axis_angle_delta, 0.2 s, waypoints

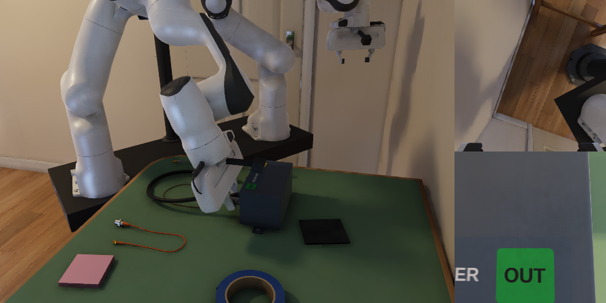R 598 -186 44, 26 28 -93, 64 -77 -5, 19. L 301 536 206, 14 -8 -99, -49 -87 0, 80. Camera 1194 -554 495, -77 47 -43, 53 84 -4

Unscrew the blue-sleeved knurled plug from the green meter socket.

right position: -0.1 0.0 0.0; rotation: -0.78 -0.63 0.00 13.9; gripper: 0.0
left position: 0.0 0.0 0.0
